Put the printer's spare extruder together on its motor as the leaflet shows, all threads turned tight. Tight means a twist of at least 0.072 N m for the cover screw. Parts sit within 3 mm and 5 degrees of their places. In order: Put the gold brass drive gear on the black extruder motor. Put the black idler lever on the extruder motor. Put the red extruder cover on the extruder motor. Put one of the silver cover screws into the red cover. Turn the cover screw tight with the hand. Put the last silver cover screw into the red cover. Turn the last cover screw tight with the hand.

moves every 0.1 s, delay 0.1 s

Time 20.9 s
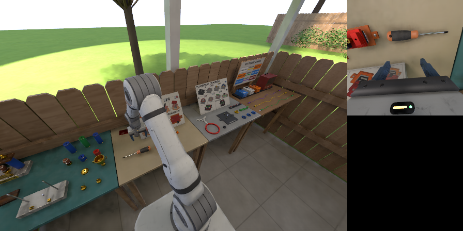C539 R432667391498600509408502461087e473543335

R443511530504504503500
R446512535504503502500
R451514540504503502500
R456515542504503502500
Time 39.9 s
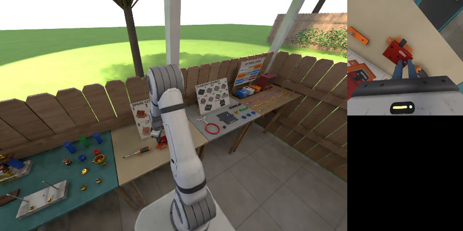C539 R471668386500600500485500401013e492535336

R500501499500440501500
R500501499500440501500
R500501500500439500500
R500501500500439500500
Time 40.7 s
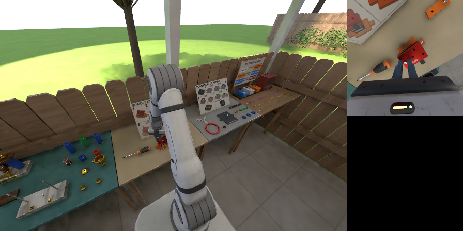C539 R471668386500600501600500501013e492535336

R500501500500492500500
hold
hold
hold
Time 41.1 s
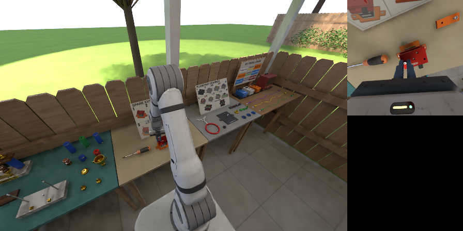C539 R471668386500600500597500523008e492535336

R500501500500516500500
R500501500500533500500
R500501500500547500500
R500501500500556500500
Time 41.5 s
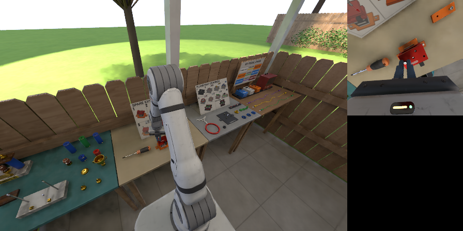C539 R471668386500600500600500499008e492535336

R500501500500560499500
R500501500500560499500
R500501500500560499500
R500501500500561500500
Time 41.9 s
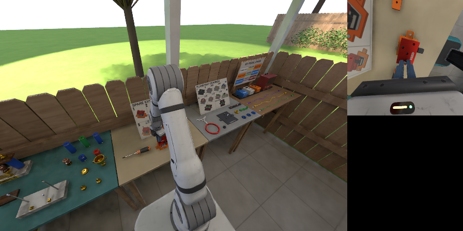C539 R471668386500600500565500424008e492535336

R500501500500561500500
R500501500500560499500
R500501500500560499500
R500501500500560499500
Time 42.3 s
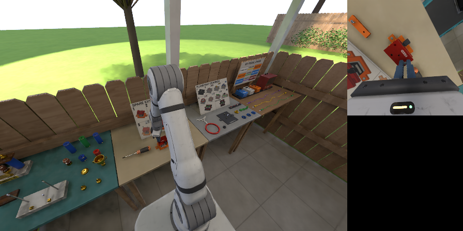C539 R471668386500600500492500400008e492535336

R500501500500561500500
R500501500501561500500
R500501500501560499500
R500501500500560499500
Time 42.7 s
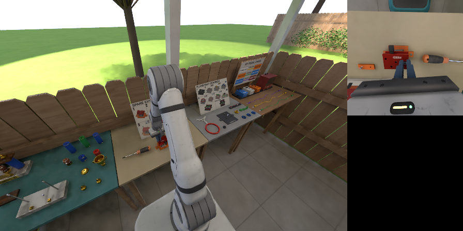C539 R471668386500600500417500444008e492535336

R500501500500560500500
R500501500500561500500
R500501500500561500500
R500501500500560500500
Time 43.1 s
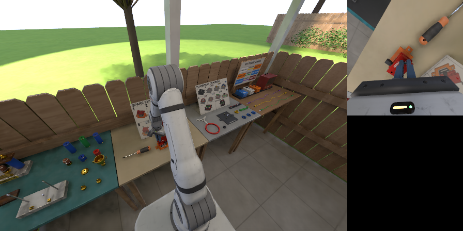C539 R471668386500600500404500529008e492536336

R500501500501560499500
R500501500501560499500
R500501500500561500500
R500501500500561500500
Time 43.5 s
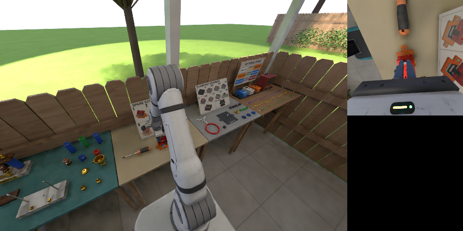C539 R471668386500600500474500596008e492535336

R500501500500560499500
R500501500501559499500
R500501500501552500500
R500501500500541500510
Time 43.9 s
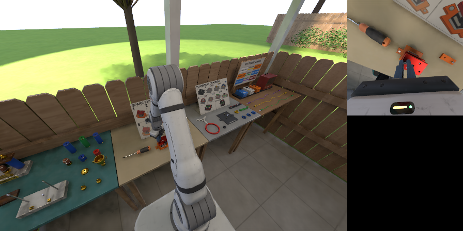C539 R471669386500600500559500581008e492536336

R500501500500523500506
hold
R500501500500501500500
hold
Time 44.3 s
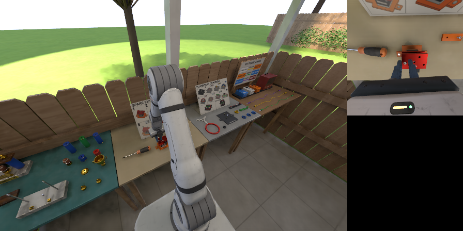C539 R471669386500600500585500553014e492535336

hold
hold
R500501500500484500500
R500501500500466500500
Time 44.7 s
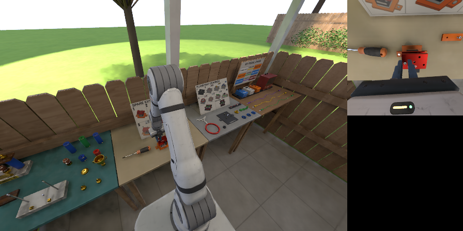C539 R471669386500600500584500555014e492536336

R500501500500453500500
R500501499500445500500
R500501499500440501500
R500501500500439501500
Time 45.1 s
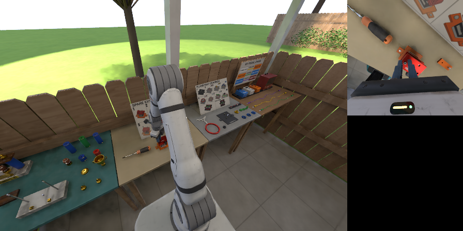C539 R471669386500600500526500597014e492536336

R500501501500440500500
R500501500500440500500
R500501500499440500500
R500501500499440500500
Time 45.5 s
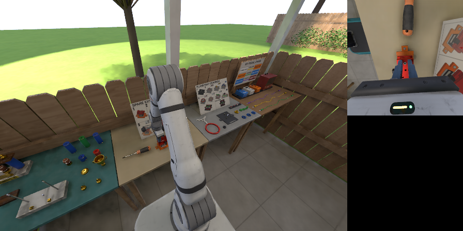C539 R471669386500600501450500587014e492535336

R500501500499439501500
R500501500500439501500
R501501500500440501500
R500501500500440500500
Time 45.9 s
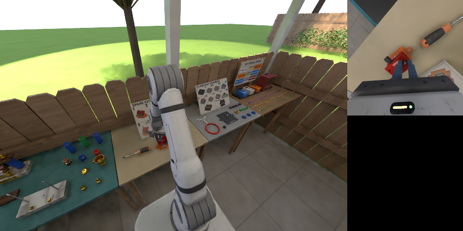C539 R471669386500600500401500515014e492536336

R500501500500440500500
R500501500500439500500
R500501499500439500500
R500501500500440500500
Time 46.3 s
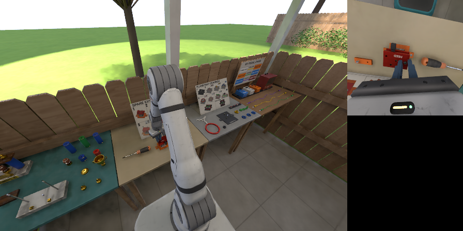C539 R471669386500600500435500424014e492536336

R500501500499440500500
R500501500499440501500
R500501500500439501500
R500501500500439501500
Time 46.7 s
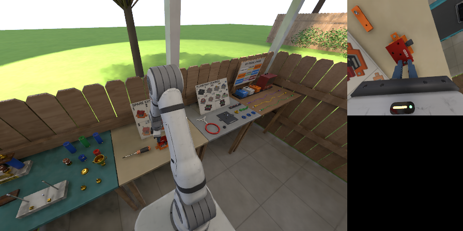C539 R471669386500600500507500400014e492536336

R500501499500440500500
R500501500500440500500
R500500500500439501500
R500501500500441501500
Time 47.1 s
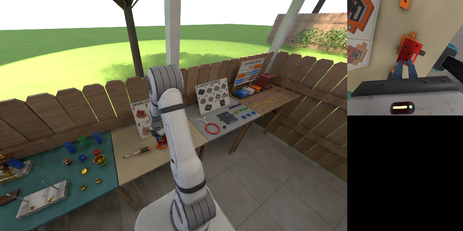C539 R471669386500600500588500453014e492536336

R501501500500449500500
R500501500500459500486
R500501500500476500500
hold
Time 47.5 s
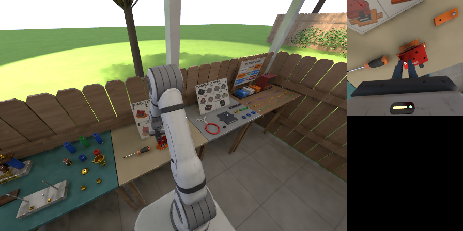C539 R471669386500600500598500520012e492536336

hold
hold
hold
R500501500500516500500
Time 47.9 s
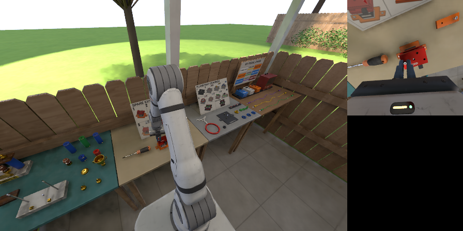C539 R471669386500600500597500523007e492536336

R500501500500533500500
R500501500500547500500
R500501500500556500500
R500501500500560500500
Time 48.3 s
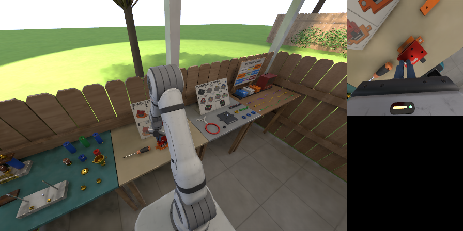C539 R471669386500600500595500470007e492536336

R500501500500560499500
R500501500500560499500
R500501500500560499500
R499501500501561500500
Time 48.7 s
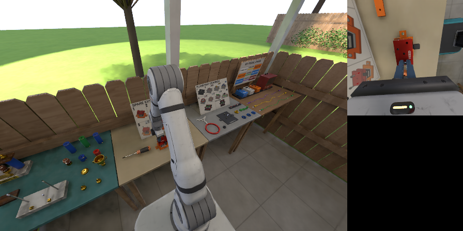C539 R471669386500600500536500407007e492536336

R499501500501561500500
R499501500500560500500
R499501500500560500500
R499501500500560500500
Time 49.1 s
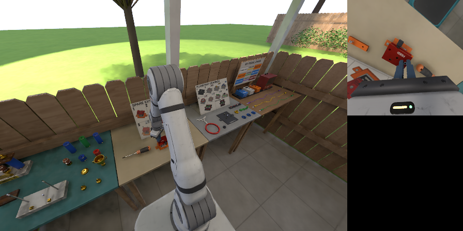C539 R471669386500600500450500413007e492535336

R500501500500560500500
R500501501500561500500
R500501501500561499500
R500501501500560499500
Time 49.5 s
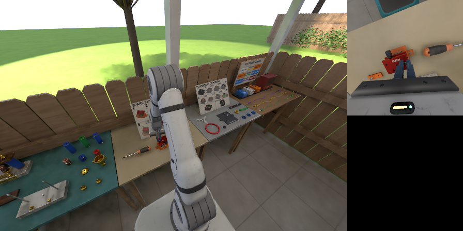C539 R471669386500600500401500485007e492536336

R500501501501560499500
R500501501501561500500
R500501501501561500500
R500501501500560500500
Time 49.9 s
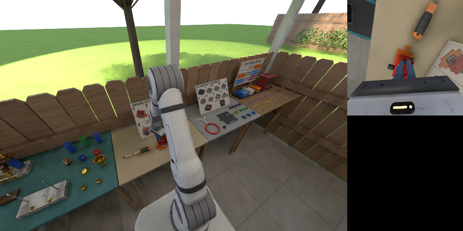C539 R471669386500600500420500559007e492536336

R500501501500560499500
R500501500501560499500
R500501500501560499500
R500501500500561500500
